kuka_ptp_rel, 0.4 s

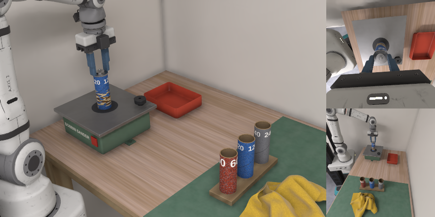R joints 0 -2 114 0 68 -73, 442 -1 221, -1 1 -100, 95 -31 -1, 39. Torso joints 378. Camera -553 -755 773, 76 42 -50, 45 -89 -6

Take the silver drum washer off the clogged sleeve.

GRIP(15.9)
